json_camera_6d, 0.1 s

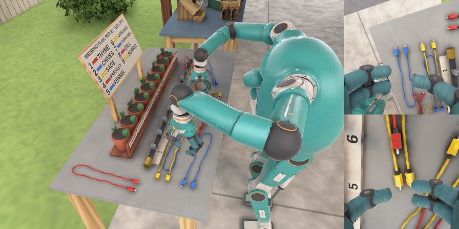R 145 -118 1483, 2 76 65, 100 1 -4, 26, tips 0 -22 130, 12 21 131, -12 21 131. L 42 122 938, 6 76 65, -82 -33 47, 26, tips 0 22 129, 12 -21 130, -12 -21 130. Base. Camera 933, -8 -76 -65
{"right": {"position": [0.145, -0.118, 1.483], "rotation": [0.035, -0.646, 0.762, 0.999, 0.008, -0.039], "gripper": 0.026, "thumb": [0.000, -0.022, 0.130], "index": [0.012, 0.021, 0.131], "middle": [-0.012, 0.021, 0.131]}, "left": {"position": [0.042, 0.122, 0.938], "rotation": [-0.568, 0.558, -0.606, -0.821, -0.331, 0.465], "gripper": 0.026, "thumb": [0.000, 0.022, 0.129], "index": [0.012, -0.021, 0.130], "middle": [-0.012, -0.021, 0.130]}, "base": [0.000, 0.000, 0.000]}

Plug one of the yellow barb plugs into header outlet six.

{"right": {"position": [0.162, -0.106, 1.498], "rotation": [-0.062, -0.638, 0.767, 0.994, 0.034, 0.108], "gripper": 0.026, "thumb": [0.000, -0.022, 0.130], "index": [0.012, 0.021, 0.131], "middle": [-0.012, 0.021, 0.130]}, "left": {"position": [0.043, 0.121, 0.938], "rotation": [-0.568, 0.557, -0.606, -0.821, -0.331, 0.465], "gripper": 0.026, "thumb": [0.000, 0.021, 0.129], "index": [0.012, -0.022, 0.130], "middle": [-0.012, -0.022, 0.130]}, "base": [0.000, 0.000, 0.000]}
